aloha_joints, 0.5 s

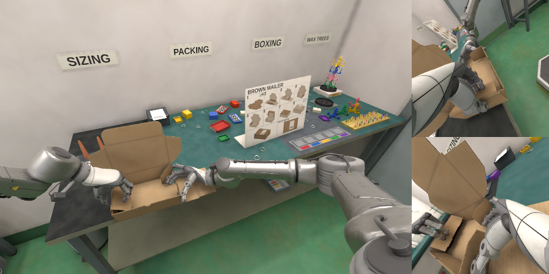R joints 40 53 -62 99 132 -8 16, 619 -87 855, -12 96 -24, 99 9 -14, 104, tips 6 -39 114, 24 144 111, 7 86 135, -7 85 128. L joints 97 47 -133 93 2 23 76, 606 102 885, 0 2 -100, -5 100 2, 33, tips 15 -26 134, 25 -73 135, 7 -78 136, -11 -44 67. Torso joints 733. Base. Head -23 37. Camera 132 -33 1446, 74 -31 -60, -39 -92 0
[1.689, 0.822, -2.315, 1.616, 0.029, 0.400, 1.329, 0.32, 0.015, -0.026, 0.134, 0.025, -0.073, 0.135, 0.007, -0.078, 0.136, -0.011, -0.044, 0.067, 0.698, 0.931, -1.081, 1.723, 2.306, -0.134, 0.274, 1.00, 0.006, -0.039, 0.114, 0.024, 0.144, 0.111, 0.007, 0.086, 0.135, -0.007, 0.085, 0.128, 0.733, 0.000, 0.000, 0.000, -0.396, 0.645]

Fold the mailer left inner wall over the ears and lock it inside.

[1.676, 0.812, -2.301, 1.550, 0.029, 0.487, 1.284, 0.15, 0.015, -0.035, 0.132, 0.025, -0.072, 0.134, 0.006, -0.072, 0.134, -0.011, -0.045, 0.067, 0.818, 0.967, -1.292, 1.780, 2.377, 0.093, 0.322, 1.00, 0.006, -0.039, 0.115, 0.024, 0.142, 0.112, 0.005, 0.086, 0.136, -0.013, 0.084, 0.133, 0.733, 0.000, 0.000, 0.000, -0.396, 0.645]
